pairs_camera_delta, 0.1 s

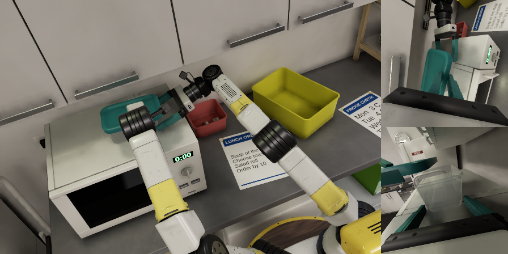R -130 -36 1265, -84 54 7, -35 -62 70, 110. L -153 -17 1082, -10 -4 99, 28 96 6, 19. Camera 1155, -15 -70 -70

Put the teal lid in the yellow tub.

R: position x=+33 y=-13 z=-1 rotation rx=+0.6 ry=-0.5 rz=-0.4 | L: position x=+10 y=+13 z=-20 rotation rx=+0.3 ry=+1.5 rz=+1.4 grip=-8
